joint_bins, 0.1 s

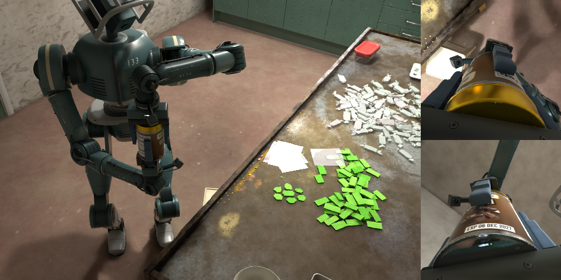R joints 36 -14 -50 59 19 88 -150, 431 86 311, -1 -1 100, -98 18 -1, 76. L joints 118 28 -97 96 116 -94 59, 433 89 292, -1 -1 -100, -14 -99 1, 84. Torso joints 326. Camera 1391 68 1060, -76 16 -63, 19 98 2

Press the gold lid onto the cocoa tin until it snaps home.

128 128 128 128 128 128 128 153 128 128 128 128 127 128 128 172 128
